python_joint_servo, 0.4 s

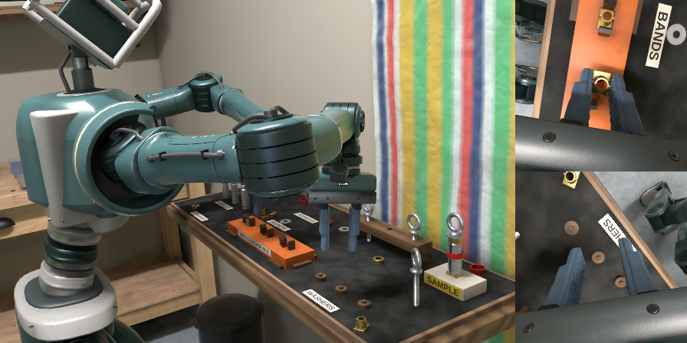R joints 122 75 -121 120 -81 96 -21, 340 -353 129, -14 -8 -99, -89 44 9, 36. L joints 99 -4 -104 89 -81 100 -1, 376 -19 95, 2 41 -91, 100 -3 1, 18. Torso joints 383. Base. Camera -151 -1025 484, 44 86 -25, 88 -48 -8
right.servo_j([2.130, 1.317, -2.105, 2.100, -1.412, 1.669, -0.371])
right.gripper.move(0.036)
left.servo_j([1.736, -0.069, -1.809, 1.552, -1.413, 1.749, -0.018])
left.gripper.move(0.018)
torso.move(0.383)
base.move(0.000, 0.000, 0.000)

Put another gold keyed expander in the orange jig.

right.servo_j([2.037, 1.486, -2.160, 2.029, -1.589, 1.646, -0.052])
left.servo_j([1.701, -0.122, -1.826, 1.487, -1.424, 1.734, -0.006])
left.gripper.move(0.015)
